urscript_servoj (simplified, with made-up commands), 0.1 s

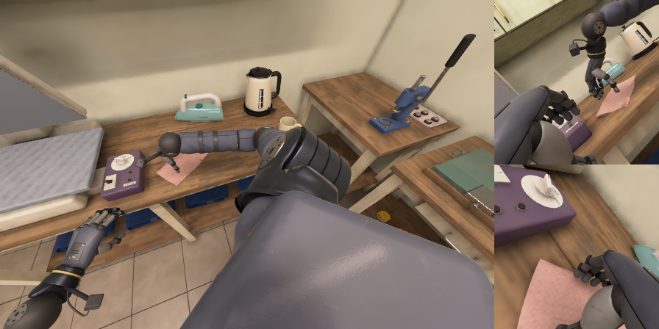R joints 28 48 -38 104 23 -76 58, 557 -317 48, 1 0 -100, 94 -35 1, 70, tips 15 4 124, 21 89 126, 4 89 125, -13 90 121, -28 92 108. L joints 51 37 -82 95 -24 10 79, 507 -43 91, 23 -63 -74, -25 70 -67, 60, tips 15 -9 124, 21 -84 125, 4 -84 125, -12 -85 121, -28 -87 109. Torso joints 675. Camera 81 -67 618, 25 -54 -80, -91 -42 0
right: servoj([0.4831, 0.8346, -0.6556, 1.8173, 0.3957, -1.3195, 1.0131])
right: rq_move(68)
right: set_thumb([0.015, 0.004, 0.124])
right: set_index([0.021, 0.089, 0.126])
right: set_middle([0.004, 0.089, 0.125])
right: set_ring([-0.013, 0.090, 0.121])
right: set_little([-0.028, 0.092, 0.108])
left: servoj([0.8900, 0.6487, -1.4323, 1.6659, -0.4149, 0.1809, 1.3792])
left: rq_move(96)
left: set_thumb([0.015, -0.009, 0.124])
left: set_index([0.021, -0.084, 0.125])
left: set_middle([0.004, -0.084, 0.125])
left: set_ring([-0.012, -0.085, 0.121])
left: set_little([-0.028, -0.087, 0.109])
set_torso([0.675])

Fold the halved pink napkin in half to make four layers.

right: servoj([0.4697, 0.8263, -0.6592, 1.7902, 0.3805, -1.2909, 1.0149])
right: rq_move(69)
right: set_little([-0.028, 0.091, 0.108])
left: set_index([0.021, -0.085, 0.125])
left: set_little([-0.027, -0.087, 0.109])
